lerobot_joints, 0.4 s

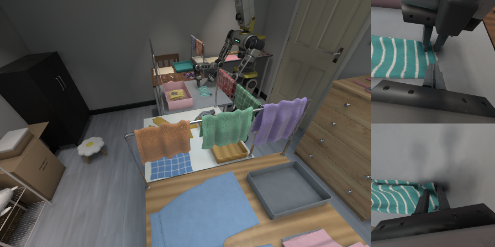R joints 24 -3 -14 74 13 -101 9, 450 -99 796, -9 14 -99, 13 -98 -15, 21. L joints 21 -3 -77 82 -24 -77 71, 384 -104 799, 71 -6 -71, -15 -99 -7, 2. Torso joints 485. Base. Camera 883 1452 1583, -12 -76 -64, -98 21 -6
{"right_j1.pos": 24.4, "right_j2.pos": -3.1, "right_j3.pos": -14.4, "right_j4.pos": 74.5, "right_j5.pos": 12.5, "right_j6.pos": -101.4, "right_j7.pos": 8.7, "right_grip.pos": 19, "left_j1.pos": 21.1, "left_j2.pos": -3.3, "left_j3.pos": -76.6, "left_j4.pos": 81.9, "left_j5.pos": -23.7, "left_j6.pos": -76.9, "left_j7.pos": 70.8, "left_grip.pos": 2, "t1.pos": 485.2, "forward.pos": 0.0, "left.pos": 0.0, "turn_left.pos": 0.0}

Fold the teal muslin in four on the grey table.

{"right_j1.pos": 24.3, "right_j2.pos": -3.5, "right_j3.pos": -14.6, "right_j4.pos": 73.7, "right_j5.pos": 12.5, "right_j6.pos": -100.7, "right_j7.pos": 8.9, "right_grip.pos": 12, "left_j1.pos": 21.1, "left_j2.pos": -3.3, "left_j3.pos": -76.6, "left_j4.pos": 81.9, "left_j5.pos": -23.6, "left_j6.pos": -76.8, "left_j7.pos": 70.7, "left_grip.pos": 2, "t1.pos": 485.0, "forward.pos": 0.1, "left.pos": 0.0, "turn_left.pos": 0.0}
